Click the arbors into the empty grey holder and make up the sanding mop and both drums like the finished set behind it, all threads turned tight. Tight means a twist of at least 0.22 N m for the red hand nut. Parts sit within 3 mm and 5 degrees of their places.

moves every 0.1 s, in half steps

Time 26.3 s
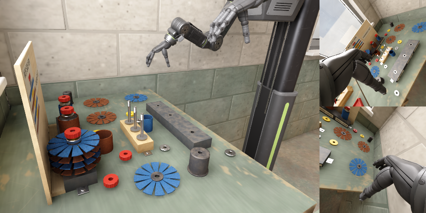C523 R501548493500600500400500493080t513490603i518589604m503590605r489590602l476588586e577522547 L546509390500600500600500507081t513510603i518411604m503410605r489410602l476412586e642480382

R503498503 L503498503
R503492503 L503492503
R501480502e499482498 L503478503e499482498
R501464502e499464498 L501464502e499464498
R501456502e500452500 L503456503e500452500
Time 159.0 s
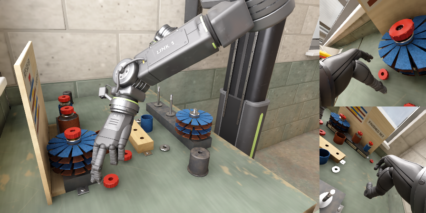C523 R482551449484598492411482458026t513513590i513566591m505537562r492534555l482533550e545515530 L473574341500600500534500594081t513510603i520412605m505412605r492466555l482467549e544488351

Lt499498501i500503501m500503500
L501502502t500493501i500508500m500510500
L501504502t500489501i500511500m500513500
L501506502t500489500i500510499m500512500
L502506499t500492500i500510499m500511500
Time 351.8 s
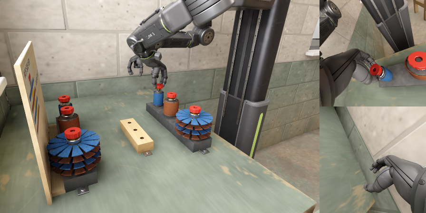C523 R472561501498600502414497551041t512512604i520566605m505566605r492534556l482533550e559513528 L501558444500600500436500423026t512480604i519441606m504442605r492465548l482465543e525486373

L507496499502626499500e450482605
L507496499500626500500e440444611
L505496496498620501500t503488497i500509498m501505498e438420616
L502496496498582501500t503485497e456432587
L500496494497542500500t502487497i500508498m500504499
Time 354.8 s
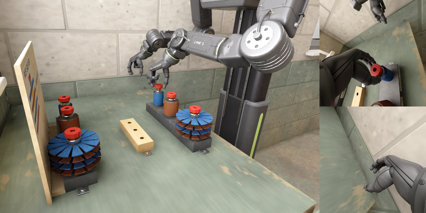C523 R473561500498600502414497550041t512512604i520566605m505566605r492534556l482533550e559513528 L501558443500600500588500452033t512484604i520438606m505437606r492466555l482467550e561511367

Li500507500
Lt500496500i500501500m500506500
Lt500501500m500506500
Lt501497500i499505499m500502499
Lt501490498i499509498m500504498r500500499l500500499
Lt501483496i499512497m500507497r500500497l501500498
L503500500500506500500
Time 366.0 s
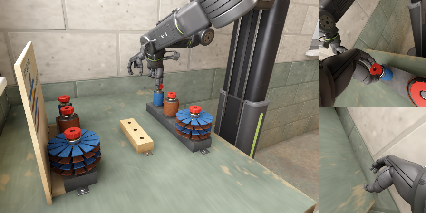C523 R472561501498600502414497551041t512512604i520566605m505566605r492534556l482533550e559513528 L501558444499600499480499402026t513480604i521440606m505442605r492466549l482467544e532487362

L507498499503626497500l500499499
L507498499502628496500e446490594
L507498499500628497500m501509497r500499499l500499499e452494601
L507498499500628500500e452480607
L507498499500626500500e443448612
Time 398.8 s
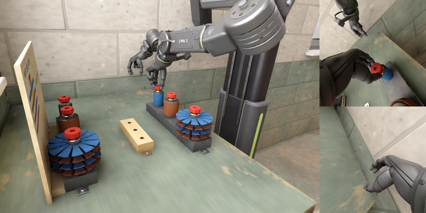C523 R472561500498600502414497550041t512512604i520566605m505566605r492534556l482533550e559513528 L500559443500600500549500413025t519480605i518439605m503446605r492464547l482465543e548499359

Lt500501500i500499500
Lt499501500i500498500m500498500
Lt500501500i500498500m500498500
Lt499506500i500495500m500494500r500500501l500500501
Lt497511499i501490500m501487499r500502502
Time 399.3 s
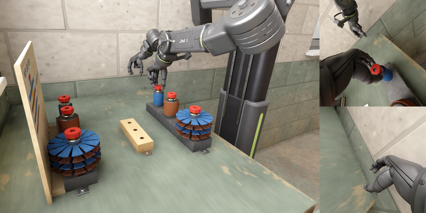C523 R473561501498600502414497551041t512512604i520566605m505566605r492534556l482533550e559513528 L501559443500600500548500412035t518485605i518434606m503440605r492465548l482465543e547499359

Lt495508500i501493500m501486499r500501505l500501503
Lt496504500i501497500m502493500r500501504l501503504
L502498499t497500500i501502500m502499500l501502505
L503486500i501503500r500499503
L503474497500498500500t499499500r500499503
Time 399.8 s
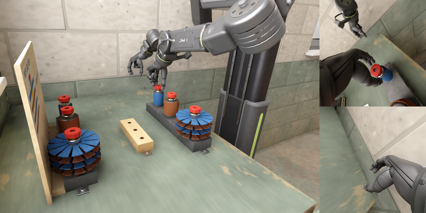C523 R473561501498600502414497550041t512512604i520566605m505566605r492534556l482533550e559513528 L501558443500600500548500412047t513491604i520431606m505431605r492466553l482468549e547499359

L506464492500492500500m500501500l500500501
L511462482500482500500r500500502l500500501
L518468472500472500500
L523480462500464500500
L526490457500460500500
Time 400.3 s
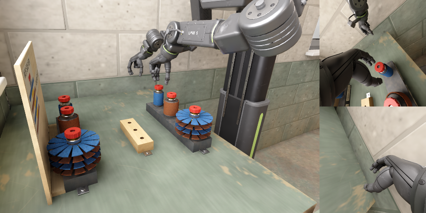C523 R473561501498600502414497550041t512512604i520566605m505566605r492534556l482533550e559513528 L504551438500600500563500423046t513490605i520431606m505431605r492466556l482467550e553499355

L526494454500458500500
L525496455498456501500
L525496455498458501500
L526498457500458500500
L526496454500458500500
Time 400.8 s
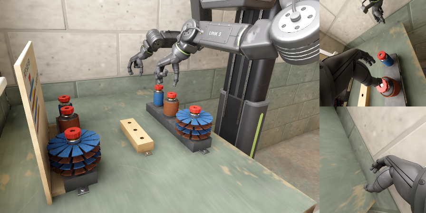C523 R473561501498600502414497550041t512512604i520566605m505566605r492534556l482533550e559513528 L509550428500600501585500447046t513490605i520431606m505431605r492466556l482467550e568502352

L525496455500458500500
L525496458498462501500
L516498473498474501500
L510500487
hold
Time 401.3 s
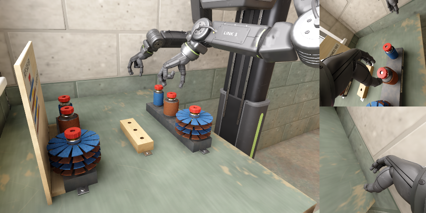C523 R473561500498600502414497550041t512512604i520566605m505566605r492534556l482533550e559513528 L513550421499600500594501467046t513490605i520431606m505431605r492466556l482467550e578504350

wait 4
L501500502
hold
hold
L503506503t500497500i500501500m500501500
L501514504t500489499i500505500m500505500r500500498l500500499
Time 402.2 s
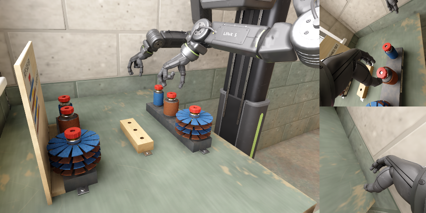C523 R473561500498600502414497550041t512512604i520566605m505566605r492534556l482533550e559513528 L513550421500600500594500467045t513490605i520432606m505432605r492466556l482467550e578504351

L501526504t500496500i500502500m500502500r499500500l500499500
L500534503500498500500t500501500r500500501
L500534503r500500501l500500501e498504507
L501528502e498502504
L501520502e500502503
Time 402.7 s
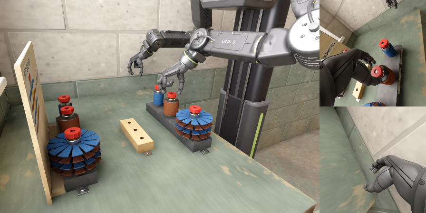C523 R473561501498600502414497550041t512512604i520566605m505566605r492534556l482533550e559513528 L513557422500600500595500467041t513487605i520434606m505434605r492466556l482467550e578505352

L501516502t500501500
hold
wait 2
Lt500497500i500503500m500502500
Lt500495500i500505500m500505500
Lt500495500i500506500
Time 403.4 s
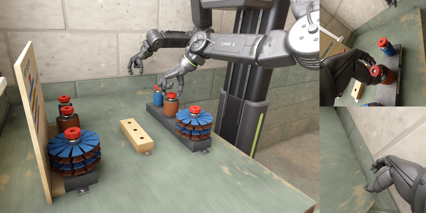C523 R473561500498600502414497550041t512512604i520566605m505566605r492534556l482533550e559513528 L513559422500600500595500467035t513485605i520437606m505437605r492466556l482467550e578506353

Lt500495500i500506500m500505500
Lt500501500i500506500m500505500
Lt500501500i500506500m500505500
Lm500505500
L502500499t500492499i500505499m500503499
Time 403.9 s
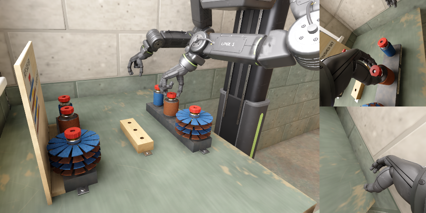C523 R473561501498600502414497550041t512512604i520566605m505566605r492534556l482533550e559513528 L512559422500600500595500467030t513485605i520443606m505443605r492466556l482467550e578506353

Lt502476494i499511496m500509496r500500498l501500498
Lt503463486i497517493m499515493
L503500500500502500500t504461483i497520492m499517492r500500497
L502498499500512500500i497521492m499518492l501500498
L502498499500522500500r500500498
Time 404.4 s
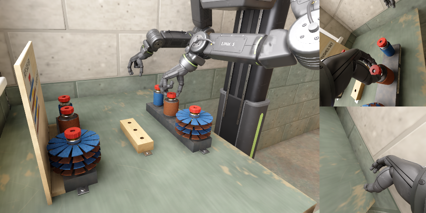C523 R473561501498600502414497550041t512512604i520566605m505566605r492534556l482533550e559513528 L513559422500600500593500464025t515481604i521444605m505443605r492466553l483467548e578505352

L500498500500528500500r500500498l500500498
L501498502500530500500t501463483r500500498l500500498
L501498502500530500500
L501498502500532500500t498463483i496522491r500500498l500500498
L501498502500532500500
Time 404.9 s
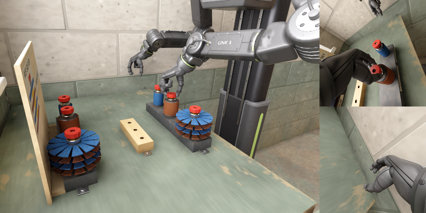C523 R473561500498600502414497550041t512512604i520566605m505566605r492534556l482533550e559513528 L513559422500600500584500446024t518481604i520444605m504444604r492466550l482467545e574501348

L500498500500532500500
L502498499500532500500t496463483r500499498l500499499
L502498499500532500500t494463483
L502498499500532500500
L502498499500530500500t491464483i501523491r500499499l500499499
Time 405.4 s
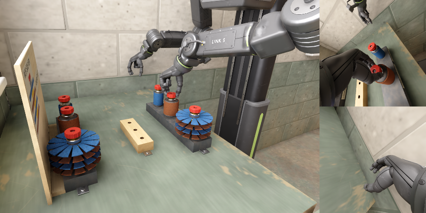C523 R473561501498600502414497550041t512512604i520566605m505566605r492534556l482533550e559513528 L513559422500600500569500427023t522480604i516443605m503445604r492466548l482466544e568496345

L502498499500522500500t489464483
Lt487464483
Lt487464483i493519493r499499499l500499500
hold
hold
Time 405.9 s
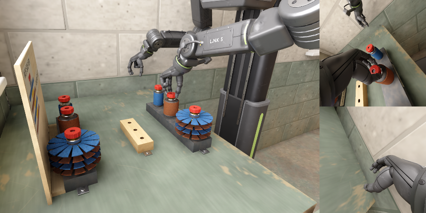C523 R473561501498600502414497550041t512512604i520566605m505566605r492534556l482533550e559513528 L513559422500600500562500422023t516480604i521445605m503443605r491464547l482465543e566493344

Lt491465484m501519491
hold
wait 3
Lt494470487i498516494m502517492
Lt496488497i499506498m501507498
Lt500501500i500499500m499500500
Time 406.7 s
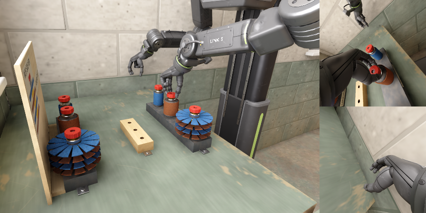C523 R473561501498600502414497550041t512512604i520566605m505566605r492534556l482533550e559513528 L513559422500600500562500421024t515481604i521445605m504443605r491464547l482465543e566493344

Lt499501500i499499500m499499500
Lt498501500i499498500m499498500
Lt498501500i499499500m500497500
Lt498503500i500495500m500495500r500500501l500500501
Lt497506499i500491499m501492500r500501503l500502502
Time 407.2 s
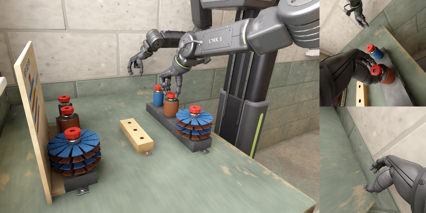C523 R473561500498600502414497550041t512512604i520566605m505566605r492534556l482533550e559513528 L513559422500600500561500421032t516485605i520441606m503439605r491464547l481465543e565493343

L501500502t497505499m502495500l501503503
Lt498502500i500496500r500502505l500501503
Lr500500504l500500502
Lt500498500m501500500r500500503l500500501
Lt500499500i500501500r500500502l501500501
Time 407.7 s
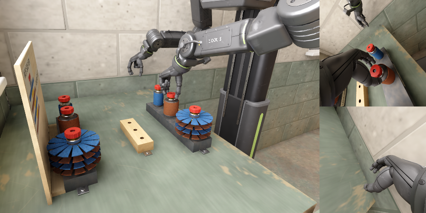C523 R473561500498600502414497550041t512512604i520566605m505566605r492534556l482533550e559513528 L512559422500600500561500421042t513489604i520433605m505434605r491466553l481466547e565493344

Lr500500502l501500501
Ll500500501
Lr500500501l500500501
Ll500500501
Lr500501501l500500501
L503498500l500500501
L503488500
L502474499l501500501
L504458489500492500500
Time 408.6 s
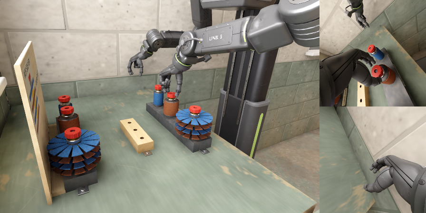C523 R473561500498600502414497550041t512512604i520566605m505566605r492534556l482533550e559513528 L513557421500600500562500421041t513488604i520434605m505434605r491467556l482467549e565492343

L506448476500482500500e522476476
L511450454500470500500
L514456436500462500500
L516464423500458500500
L516466420500456500500
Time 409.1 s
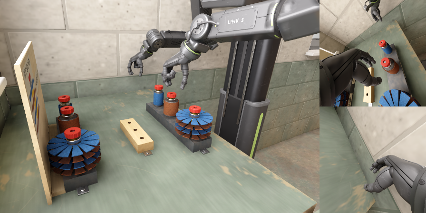C523 R473561500498600502414497550041t512512604i520566605m505566605r492534556l482533550e559513528 L515547409500600500580500439041t513488604i520434605m505434605r491467556l482467550e575487337

L515470425500458500500
L512474434500464500500
L508482457498476501500
L506492479
hold
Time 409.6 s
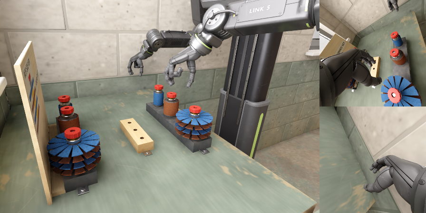C523 R473561500498600502414497550041t512512604i520566605m505566605r492534556l482533550e559513528 L517542398500600500590500457041t513488604i520434605m505434605r491467556l482467550e586482333

hold
hold
hold
hold
hold
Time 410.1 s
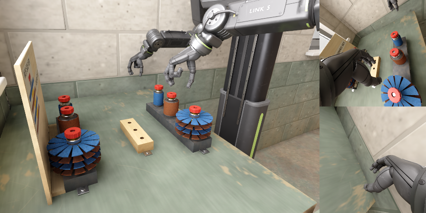C523 R473561500498600502414497550041t512512604i520566605m505566605r492534556l482533550e559513528 L517542398500600500590500457041t513488604i520434605m505434605r491467556l482467550e586482333

hold
hold
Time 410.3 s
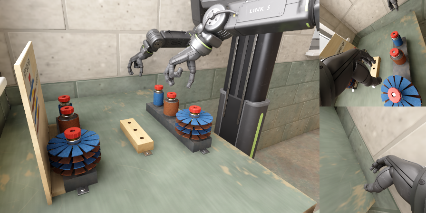C523 R473561500498600502414497550041t512512604i520566605m505566605r492534556l482533550e559513528 L517542398500600500590500457041t513488604i520434605m505434605r491467556l482467550e586482333

hold
hold
hold
hold
hold
hold
L501498502
done
